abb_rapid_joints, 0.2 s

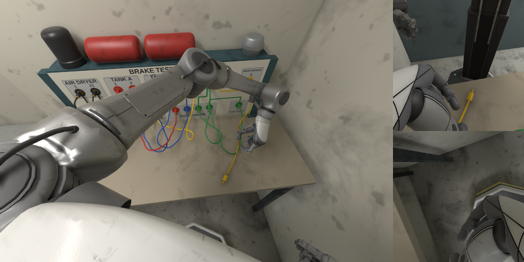R joints -45 52 2 128 -103 47 -70, 262 -263 100, 44 87 -24, 1 -27 -96, 9, tips 17 33 122, 18 69 124, 7 47 80, -11 44 71. L joints 87 12 -107 49 -49 92 90, 530 -10 153, -9 55 -83, 82 51 25, 11, tips 16 -31 122, 18 -70 124, 7 -47 80, -11 -43 71. Torso joints 826. Base. Head 22 52. Camera 124 25 698, 57 23 -78, 37 -93 0
T_ROB_R: MoveAbsJ [-45.1,52.3,1.9,127.9,-102.9,46.9,-69.8], vmax, fine, tool0;
T_ROB_R: g_MoveTo 9.2;
T_ROB_R: Set_thumb [16.8,32.6,121.7];
T_ROB_R: Set_index [17.9,69.0,123.9];
T_ROB_R: Set_middle [7.1,47.2,79.9];
T_ROB_R: Set_ring [-10.7,43.8,70.8];
T_ROB_L: MoveAbsJ [87.3,11.7,-107.4,49.0,-48.9,91.8,90.5], vmax, fine, tool0;
T_ROB_L: g_MoveTo 11.5;
T_ROB_L: Set_thumb [16.5,-31.2,122.3];
T_ROB_L: Set_index [18.1,-70.3,123.6];
T_ROB_L: Set_middle [7.2,-47.3,79.7];
T_ROB_L: Set_ring [-10.9,-43.1,71.3];
Set_torso [825.7];
Set_base [0.0,0.0,0.0];
Set_head [21.9,51.6];

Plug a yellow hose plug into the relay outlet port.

T_ROB_R: Set_thumb [17.1,32.6,121.7];
T_ROB_R: Set_index [17.6,68.8,123.9];
T_ROB_R: Set_middle [7.1,47.3,80.1];
T_ROB_R: Set_ring [-10.7,43.7,70.6];
T_ROB_L: MoveAbsJ [83.7,14.7,-106.1,52.7,-46.2,87.6,97.6], vmax, fine, tool0;
T_ROB_L: Set_thumb [16.6,-31.0,122.4];
T_ROB_L: Set_middle [7.1,-47.2,79.1];
T_ROB_L: Set_ring [-11.0,-43.1,71.4];
